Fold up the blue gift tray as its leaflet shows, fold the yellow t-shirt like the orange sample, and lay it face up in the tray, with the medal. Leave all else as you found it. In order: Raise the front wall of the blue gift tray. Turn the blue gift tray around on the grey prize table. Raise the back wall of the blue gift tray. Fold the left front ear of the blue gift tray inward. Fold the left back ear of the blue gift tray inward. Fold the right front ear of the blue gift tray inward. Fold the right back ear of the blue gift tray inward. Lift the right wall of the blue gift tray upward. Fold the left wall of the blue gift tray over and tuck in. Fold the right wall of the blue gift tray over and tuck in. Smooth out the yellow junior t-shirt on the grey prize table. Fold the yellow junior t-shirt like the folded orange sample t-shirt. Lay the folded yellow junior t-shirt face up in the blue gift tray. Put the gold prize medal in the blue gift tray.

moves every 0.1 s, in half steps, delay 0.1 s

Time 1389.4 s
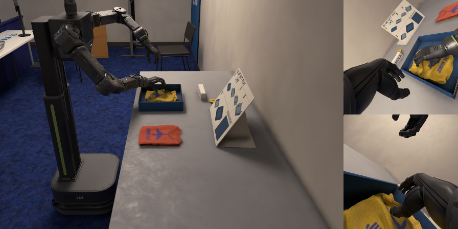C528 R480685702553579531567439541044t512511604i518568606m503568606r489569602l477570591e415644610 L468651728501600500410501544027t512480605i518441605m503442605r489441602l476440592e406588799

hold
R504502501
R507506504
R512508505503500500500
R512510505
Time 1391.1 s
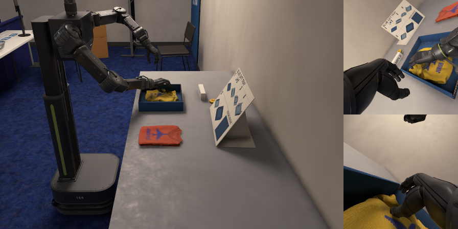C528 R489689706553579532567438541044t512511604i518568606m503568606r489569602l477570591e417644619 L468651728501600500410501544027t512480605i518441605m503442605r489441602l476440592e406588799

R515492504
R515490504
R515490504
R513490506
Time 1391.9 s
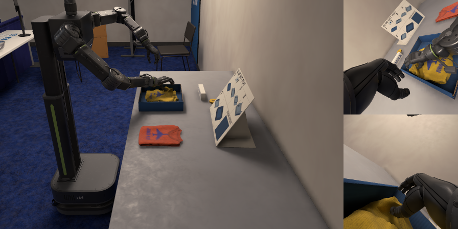C528 R494686709553579532567438541044t512511604i518568606m503568606r489569602l477570591e420642623 L468651728501600500410501544027t512480605i518441605m503442605r489441602l476440592e406588799

hold
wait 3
R504498498
R510498500
R514498502
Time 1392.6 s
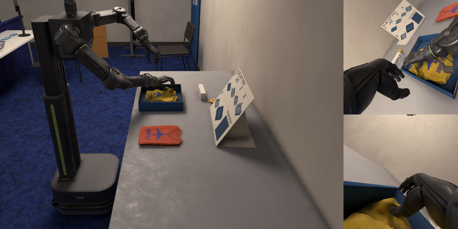C528 R495686709553579532567438541044t512511604i518568606m503568606r489569602l477570591e420641624 L468651728501600500410501544027t512480605i518441605m503442605r489441602l476440592e406588799

R515500504
R516500503
R515498504
R514498502
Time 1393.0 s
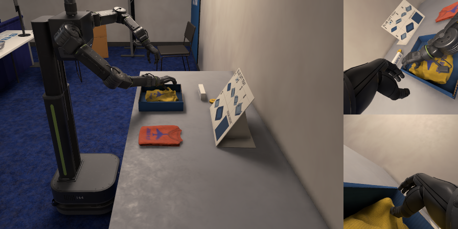C528 R498686710553579532567438541044t512511604i518568606m503568606r489569602l477570591e421641626 L468651728501600500410501544027t512480605i518441605m503442605r489441602l476440592e406588799

R514498502
R514500502
R514500502
R514500502
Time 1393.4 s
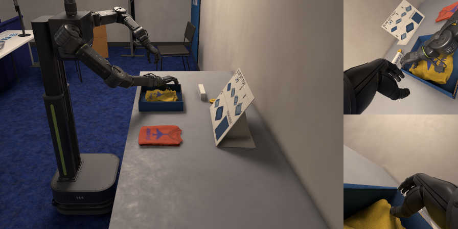C528 R501686711553579532567438541044t512511604i518568606m503568606r489569602l477570591e421640628 L468651728501600500410501544027t512480605i518441605m503442605r489441602l476440592e406588799

R516502500
R516500500
R513500500
R508498499
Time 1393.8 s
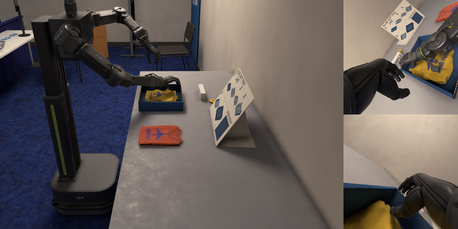C528 R504687711553579532567438541044t512511604i518568606m503568606r489569602l477570591e422640632 L468651728501600500410501544027t512480605i518441605m503442605r489441602l476440592e406588799

R503500500499500502500
R498498499
hold
hold
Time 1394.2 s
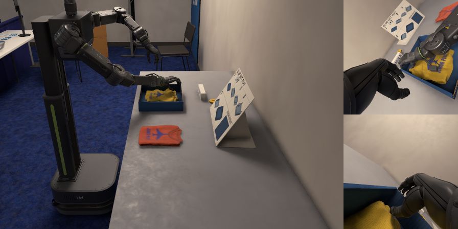C528 R505687711552579532568439541044t512511604i518568606m503568606r489569602l477570591e422639633 L468651728501600500410501544027t512480605i518441605m503442605r489441602l476440592e406588799

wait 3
R498496499
hold
hold
R497496497
hold
hold
R497498497501500498500
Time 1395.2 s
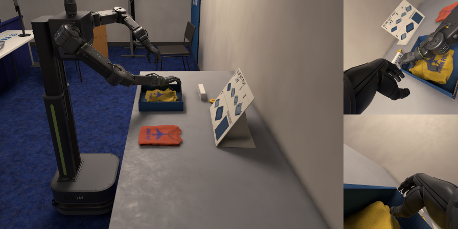C528 R505687711552579532568439541044t512511604i518568606m503568606r489569602l477570591e422639633 L468651728501600500410501544027t512480605i518441605m503442605r489441602l476440592e406588799

R500486497e509490495
R503466497
R506448492
R504442485499500502500
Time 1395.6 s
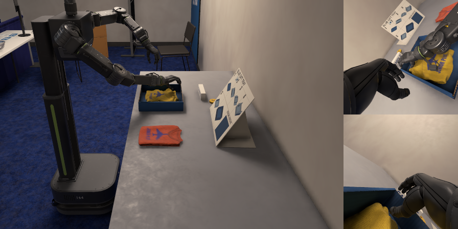C528 R506684711553579532567438541044t512511604i518568606m503568606r489569602l477570591e425637630 L468651728501600500410501544027t512480605i518441605m503442605r489441602l476440592e406588799

R499446476496500505500
R494456464494500511500
R490462453492502516500
R487466447490502518500
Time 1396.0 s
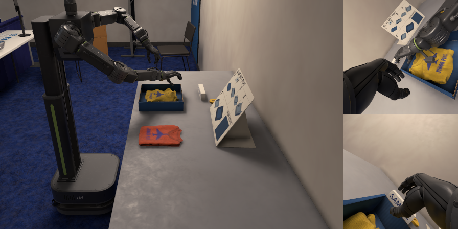C528 R506676708551580531569441542044t512511604i518568606m503568606r489569602l477570591e428632624 L468651728501600500410501544027t512480605i518441605m503442605r489441602l476440592e406588799

R486468444490502518500
R486468444490502518500e524434450
R488466446489502519500
R488466446489502519500
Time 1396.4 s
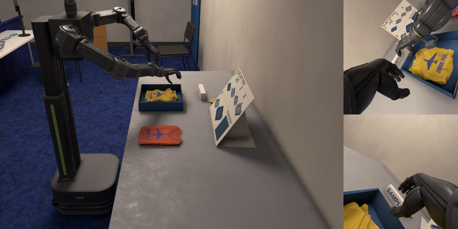C528 R503670698542588524576452544044t512511604i518568606m503568606r489569602l477570591e433619612 L468651728501600500410501544027t512480605i518441605m503442605r489441602l476440592e406588799

R486468444489502519500
R486468444490502518500
R484468445492502516500
R482472443493502515500
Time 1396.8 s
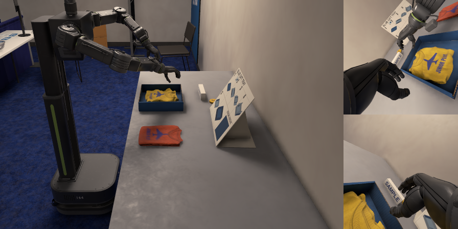C528 R501665689533592519580462546044t512511604i518568606m503568606r489569602l477570591e434611606 L468651728501600500410501544027t512480605i518441605m503442605r489441602l476440592e406588799

R479476444493500512500
R479478444494500511500e492454457
R479478444494500511500
R479480444494502511500
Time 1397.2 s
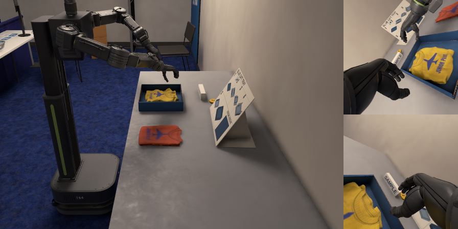C528 R498661680527595515583470547044t512511604i518568606m503568606r489569602l477570591e434604598 L468651728501600500410501544027t512480605i518441605m503442605r489441602l476440592e406588799

R479480444494502511500
R479478444495502509500
R478478442495500509500
R478480442495500512500
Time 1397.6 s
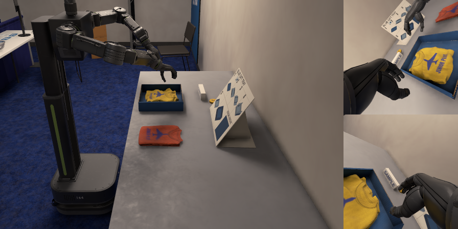C528 R495658670521597511585476547044t512511604i518568606m503568606r489569602l477570591e431597590 L468651728501600500410501544027t512480605i518441605m503442605r489441602l476440592e406588799

R481482453
R489488473498502506500
hold
hold
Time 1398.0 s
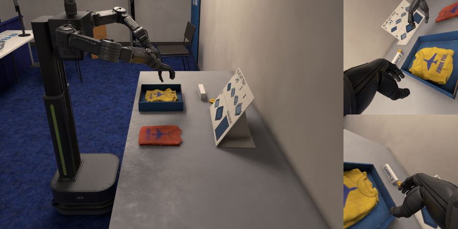C528 R492655662516598509586481547044t512511604i518568606m503568606r489569602l477570591e427593584 L468651727501600500410501544027t512480605i518441605m503442605r489441602l476440592e406588799

hold
hold
hold
hold
B506502500
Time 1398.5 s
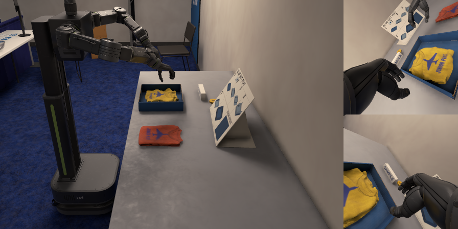C528 R492655661516598509587482546044t512511604i518568606m503568606r489569602l477570591e427592584 L468651727501600500410501544027t512480605i518441605m503442605r489441602l476440592e406588799

B516505500
R502502501 B528508500
B538511501
B545513501
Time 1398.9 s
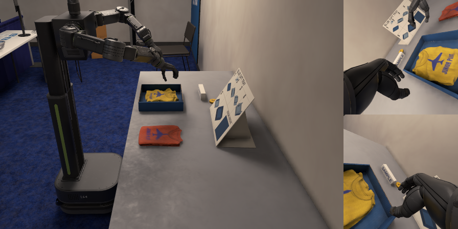C528 R499654664516598509587482546044t512511604i518568606m503568606r489569602l477570591e434593587 L475651730501600500410501544027t512480605i518441605m503442605r489441602l476440592e412588800

B548514501
B548514501
B545513501
B540511501
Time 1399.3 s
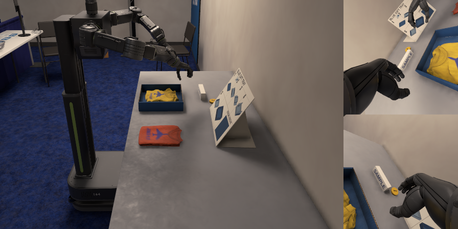C528 R523655672516598509587482547044t512511604i518568606m503568606r489569602l477570591e458593594 L499651738500600500410500543027t512480605i518441605m503442605r489441602l476440592e436588808

B532509500
B521506500
B509503500
hold
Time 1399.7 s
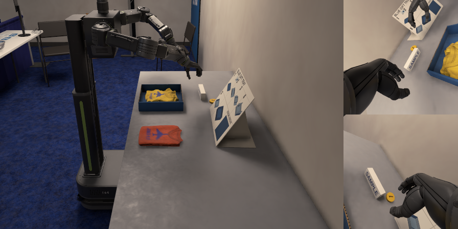C528 R533655675515598509587482547044t512511604i518568606m503568606r489569602l477570591e467593597 L509652741500600500410500543027t512480605i518441605m503442605r489441602l476440592e445588811

hold
hold
hold
hold
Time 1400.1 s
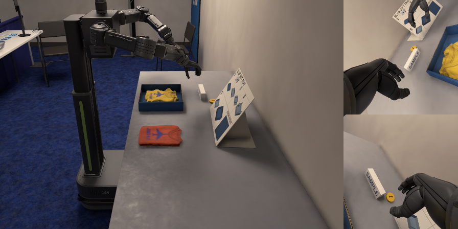C528 R531655674516598509586482547044t512511604i518568606m503568606r489569602l477570591e468593597 L507651740501600500410501543027t512480605i518441605m503442605r489441602l476440592e445588812

hold
hold
hold
hold
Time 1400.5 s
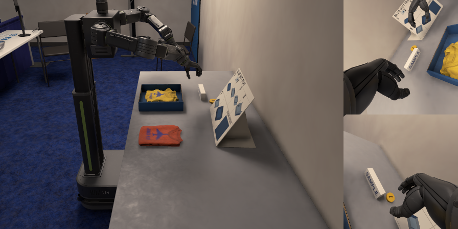C528 R532655675516598509586482547044t512511604i518568606m503568606r489569602l477570591e468593597 L508651741501600500410501543027t512480605i518441605m503442605r489441602l476440592e445588812

hold
hold
R498502499 L498502499
R497510500e502512501 L497510500e504512498
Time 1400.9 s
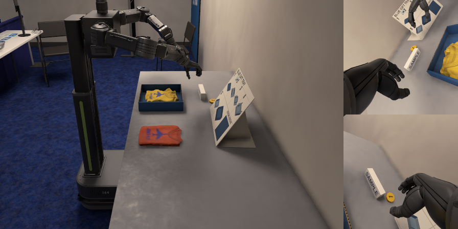C528 R532655675516598509586482547044t512511604i518568606m503568606r489569602l477570591e468593597 L508651741501600500410501543027t512480605i518441605m503442605r489441602l476440592e446588811

R496526499e502528501 L496526499e504528498
R497544500e502546501 L497544500e501548498
R498558499e502558501 L498558499e501558498
R498568499e502568504 L498570499e504566498
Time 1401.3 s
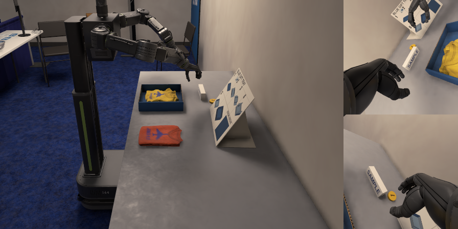C528 R532662675516598509586482547044t512511604i518568606m503568606r489569602l477570591e468599597 L508658741501600500410501543027t512480605i518441605m503442605r489441602l476440592e445595811

R498566499e502566504 L498566499e504562498
R497558500e503558503 L498558499e503558500
R497552500e502554501 L497552500e501554498
R497552500e502556501 L497552500e501556498
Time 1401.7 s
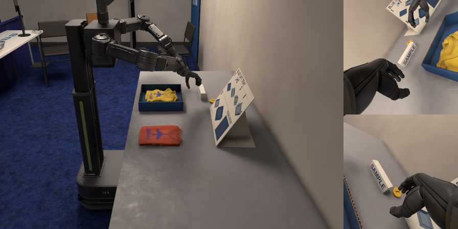C528 R532673675516598509586482547044t512511604i518568606m503568606r489569602l477570591e468610597 L508669741501600500410501543027t512480605i518441605m503442605r489441602l476440592e446605811

R497556500e502558501 L497556500e501556498
R498554499e502556501 L498552499e501556498
R498544499e500548500 L498542499e502552501
R498526499e500532500 L498526499e502536501
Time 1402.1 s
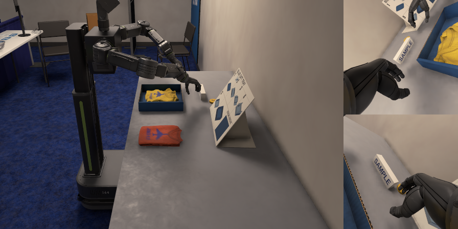C528 R532681675516598509586482547044t512511604i518568606m503568606r489569602l477570591e468617597 L508678741501600500410501543027t512480605i518441605m503442605r489441602l476440592e446612811

Le503516500
hold
hold
hold
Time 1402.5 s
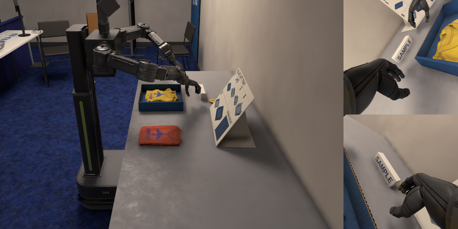C528 R532684675516598509587482547044t512511604i518568606m503568606r489569602l477570591e468621597 L508680741501600500410501543027t512480605i518441605m503442605r489441602l476440592e445617811

R517496501499502502500t500497500i500503500m500502500r500502500l500502500 L498498499
R537494502498502506500t500492500i500508500m500508500r500508500l500507499
R551492504496504507500t500487500i500513500m500513500r500513500l500511498
R554492504496504507500t500487500i500513500m500513500r500512500l500510497
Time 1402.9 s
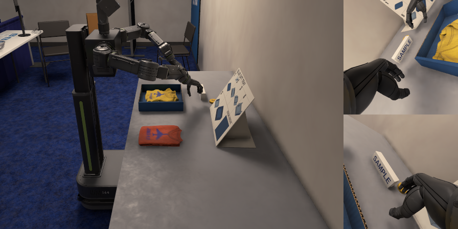C528 R536683675514599508587484546055t512506605i518573606m503573606r489574602l477575591e469621599 L508680740501600500410501543027t512480605i518441605m503442605r489441602l476440592e446616811

R554492504496504507500m500508499r500508500
R554492504495504506500l500503499e527482549
R554492504495504506500
R556490505495506506500
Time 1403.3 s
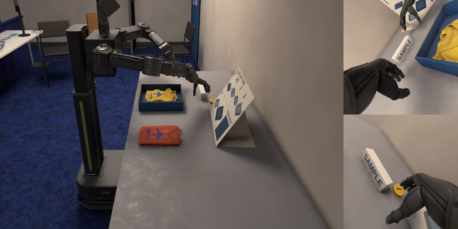C528 R547682676509600504589490544076t512495605i518584606m503583605r489584602l477584588e475617609 L508680740501600500410501543027t512480605i518441605m503442605r489441602l476440592e446616811

R553496508496506507500
R552502512496504507500
R551510514498504506500
R550512515498504506500
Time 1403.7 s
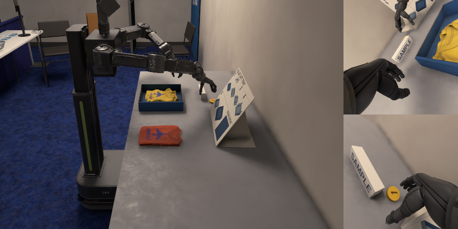C528 R555682677504600502591495542076t512495605i518584606m503583605r489584602l477583588e478617616 L508680741501600500410501543027t512480605i518441605m503442605r489441602l476440592e446616811

R547518516496506505500
R541522513496504505500
R531534510
R520542507
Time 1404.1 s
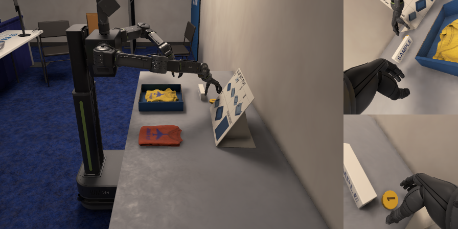C528 R563685680500600500592500540076t512495605i518584606m503583605r489584602l477583588e481622628 L508680741501600500410501543027t512480605i518441605m503442605r489441602l476440592e446616811

R509534502
hold
R498504499
hold
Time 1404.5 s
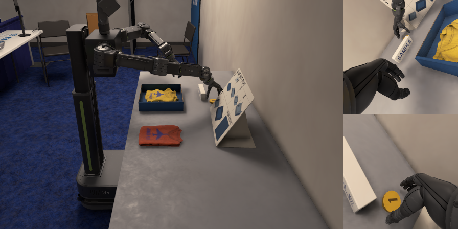C528 R566691680500600500592500540076t512495605i518584606m503583605r489584602l477583588e481627634 L508680741501600500410501543027t512480605i518441605m503442605r489441602l476440592e445616811

hold
hold
R497502497
R498506499
R497510500
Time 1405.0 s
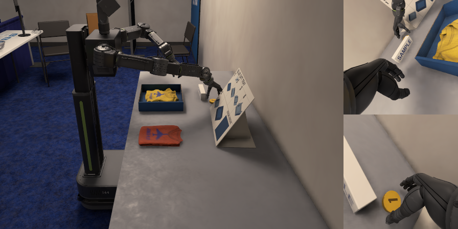C528 R566691680500600500592500540076t512495605i518584606m503583605r489584602l477583588e481628635 L508680741501600500410501543027t512480605i518441605m503442605r489441602l476440592e445616811

R497512500
R497510500
R498510499500502500500
R498510499
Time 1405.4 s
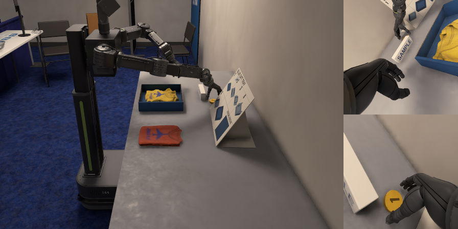C528 R566693681500600500592500540076t512495605i518584606m503583605r489584602l477583588e481629636 L508680741501600500410501543027t512480605i518441605m503442605r489441602l476440592e445616811

R496512499
R496512499
R496512499
R497510497
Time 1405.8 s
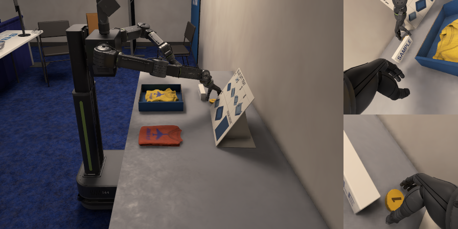C528 R566696681500600500592500539076t512495605i518584606m503583605r489584602l477583588e481631637 L508680741501600500410501543027t512480605i518441605m503442605r489441602l476440592e445616811

R497510497
R497510497
R496512499
R496512499
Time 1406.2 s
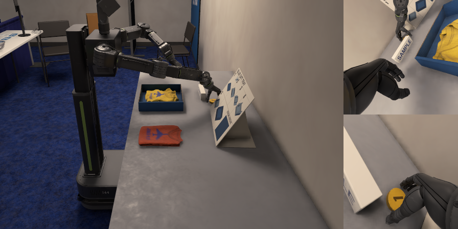C528 R566698681500600500592500539076t512495605i518584606m503583605r489584602l477583588e481632638 L508680741501600500410501543027t512480605i518441605m503442605r489441602l476440592e445616811

R496510499
hold
R496498499
hold
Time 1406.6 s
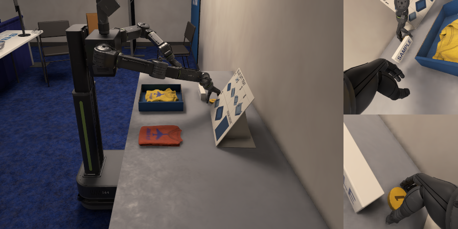C528 R566699681501600500592499539076t512495605i518584606m503583605r489584602l477583588e481633639 L508680741501600500410501543027t512480605i518441605m503442605r489441602l476440592e445616811

hold
Rm500501501
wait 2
R496498499500498503500t500505500i500496500m500496500r500496500l500496502
hold
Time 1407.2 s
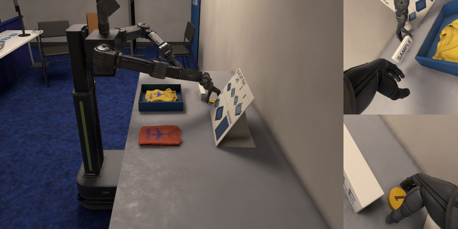C528 R566699681500600500592500539076t512495605i518584606m503583606r489584602l477583588e481633639 L508680741501600500410501543027t512480605i518441605m503442605r489441602l476440592e446616811

Rr500496500l500496502
R494498498t500504500i500497500m500495500r500496500l500496502
Rt500504500i500497500m500495500r500496500l500496502
Rt500504500i500497500m500495500r500496500l500496501
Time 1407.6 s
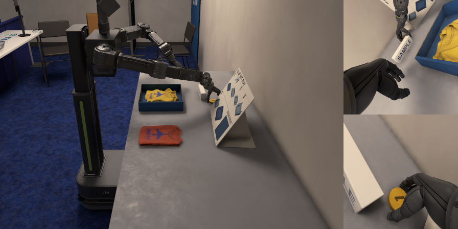C528 R566699681499600500592501540067t512500605i518579606m503580605r489579602l477578591e481633639 L508680741501600500410501543027t512480605i518441605m503442605r489441602l476440592e445616811

Rt500504500i500497500m500495500r500496500l500495501
Rt500504500i500497500m500495500r500496500l500496500
Rt500504500i500497500m500495500r500495500l499499499
Rt500504500i500497500m500495500r500495500l499501499
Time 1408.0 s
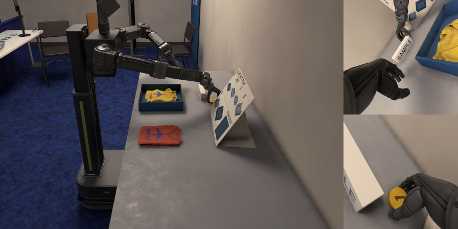C528 R566699681499600500592501540056t512506605i518575606m503573605r489573602l478569593e481633639 L508680741501600500410501543027t512480605i518441605m503442605r489441602l476440592e445616811

Rt500504500i500497500m500495500r500495500l499502498
Rt500499500i500497500m501500500r500495500
Ri500497500m500501500r500495500
Ri500496500r500495500l499498499
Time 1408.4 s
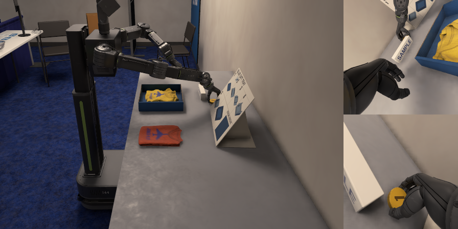C528 R566699681499600500592501540052t513507605i517572606m503571605r489568602l477569592e481633639 L508680741501600500410501543027t512480605i518441605m503442605r489441602l476440592e445616811

Rr500495500l500495500
Ri500496500r500494500l500494500
Rt500505500i500499500m500499500r500503500l500501500
Rt501512500i500496500m500497500
